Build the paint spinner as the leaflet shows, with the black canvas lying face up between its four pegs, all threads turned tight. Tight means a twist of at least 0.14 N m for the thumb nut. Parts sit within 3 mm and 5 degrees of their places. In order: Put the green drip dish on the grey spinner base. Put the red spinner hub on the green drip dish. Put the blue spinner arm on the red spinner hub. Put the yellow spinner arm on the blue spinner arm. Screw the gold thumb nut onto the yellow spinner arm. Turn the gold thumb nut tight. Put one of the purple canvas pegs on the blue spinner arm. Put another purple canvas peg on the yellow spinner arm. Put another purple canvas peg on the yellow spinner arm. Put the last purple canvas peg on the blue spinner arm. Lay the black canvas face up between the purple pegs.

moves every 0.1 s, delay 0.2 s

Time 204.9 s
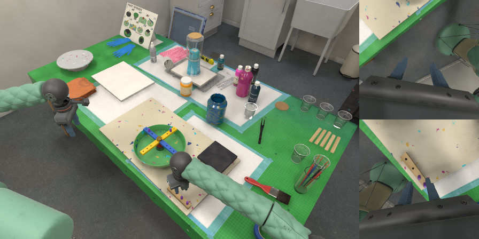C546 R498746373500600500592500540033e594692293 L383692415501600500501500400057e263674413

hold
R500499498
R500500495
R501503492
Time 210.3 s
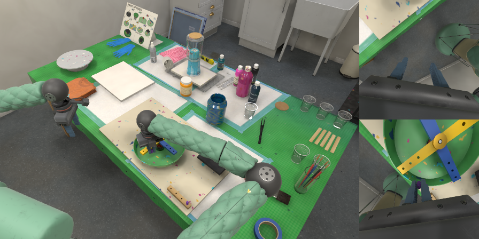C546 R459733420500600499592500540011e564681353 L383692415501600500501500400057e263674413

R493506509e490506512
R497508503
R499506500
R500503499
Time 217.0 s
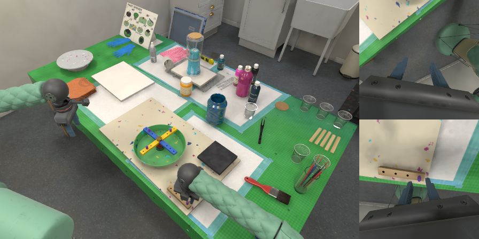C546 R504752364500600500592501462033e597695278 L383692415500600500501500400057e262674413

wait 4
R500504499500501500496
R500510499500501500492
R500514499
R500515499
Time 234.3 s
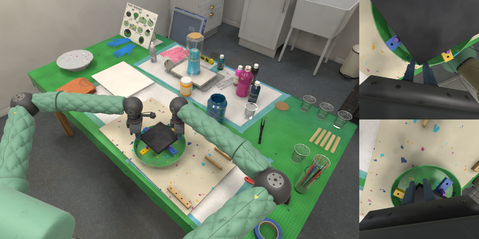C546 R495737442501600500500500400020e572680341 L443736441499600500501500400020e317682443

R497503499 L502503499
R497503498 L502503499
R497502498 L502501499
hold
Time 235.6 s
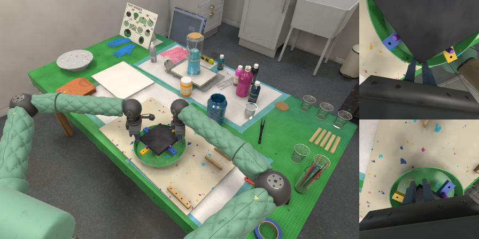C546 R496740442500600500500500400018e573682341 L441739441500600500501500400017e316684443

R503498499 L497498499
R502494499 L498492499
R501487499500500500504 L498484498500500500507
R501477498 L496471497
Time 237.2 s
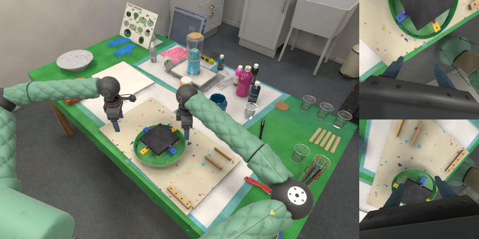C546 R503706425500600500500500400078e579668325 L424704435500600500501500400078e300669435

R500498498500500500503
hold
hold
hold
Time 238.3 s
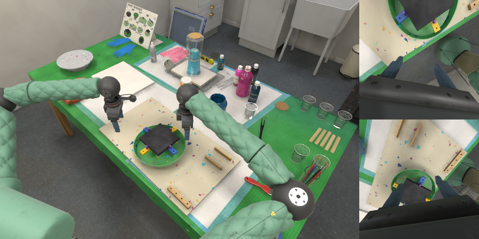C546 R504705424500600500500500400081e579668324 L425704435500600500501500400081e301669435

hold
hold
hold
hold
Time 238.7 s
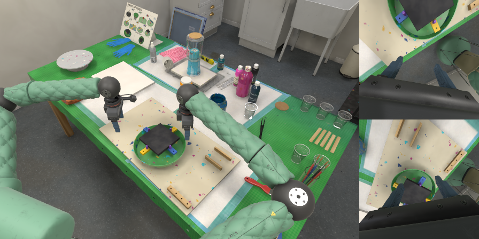C546 R504705424500600500500500400081e579668324 L425704435500600500501500400081e301669435

hold
hold
hold
hold
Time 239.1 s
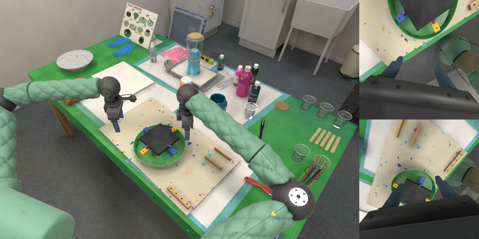C546 R504705424500600500500500400081e579668324 L425704435500600500501500400081e300669435

done
